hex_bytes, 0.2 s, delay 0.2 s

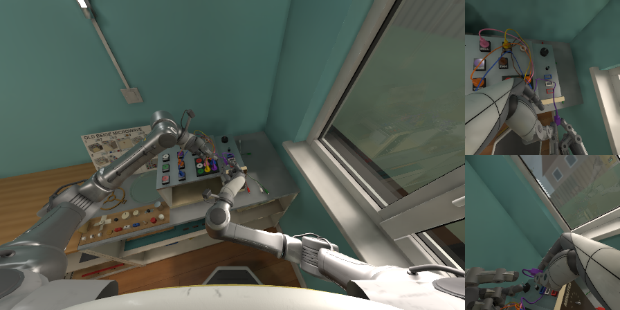R -21 512 394, -34 23 91, 91 -17 38, 1, tips 16 38 135, 17 61 135, 7 48 69, -11 46 61. L -73 492 419, 78 51 -37, 14 -71 -69, 22, tips 14 -24 134, 16 -77 136, 7 -47 81, -11 -44 72. Base. Head 0 49. Camera 1636, 0 75 66, 100 0 0

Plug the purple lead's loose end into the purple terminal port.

800800800800800800FFF8008008008008008008008008008008008008197FB859800800800D948007C57F58008338008008008008007FD7F0800800800800800
